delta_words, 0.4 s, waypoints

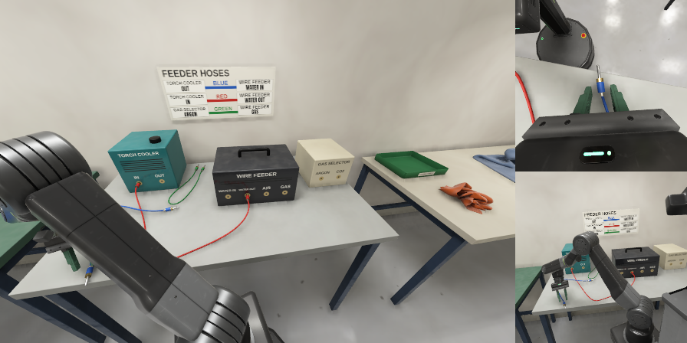R -561 559 301, 18 90 -39, -91 0 -42, 34. Base. Camera 600, 0 55 83, 100 0 0

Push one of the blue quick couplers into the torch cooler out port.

R right 4 down 24 near 6 ccw 3 B500500500
